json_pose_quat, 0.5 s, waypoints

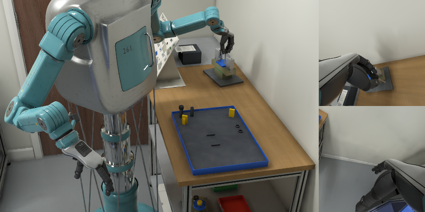R 287 -482 1093, 0 0 -100, 100 0 0, 96, tips 15 -12 123, 21 106 124, 4 106 125. L 232 613 1069, 0 0 -100, -23 -97 0, 16, tips 15 -31 124, 24 -62 125, 6 -62 125. Base. Camera 910 -1150 1888, -44 73 -52, 86 51 -1
{"right": {"position": [0.287, -0.482, 1.093], "rotation": [0.000, -0.707, -0.707, 0.000], "gripper": 0.096, "thumb": [0.015, -0.012, 0.123], "index": [0.021, 0.106, 0.124], "middle": [0.004, 0.106, 0.125]}, "left": {"position": [0.232, 0.613, 1.069], "rotation": [0.001, 0.993, -0.117, 0.001], "gripper": 0.016, "thumb": [0.015, -0.031, 0.124], "index": [0.024, -0.062, 0.125], "middle": [0.006, -0.062, 0.125]}, "base": [0.000, 0.000, 0.000]}

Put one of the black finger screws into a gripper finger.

{"left": {"position": [0.236, 0.687, 1.080], "rotation": [0.001, 0.972, 0.233, -0.002], "gripper": 0.001, "thumb": [0.016, -0.042, 0.121], "index": [0.023, -0.057, 0.123], "middle": [0.006, -0.057, 0.123]}}
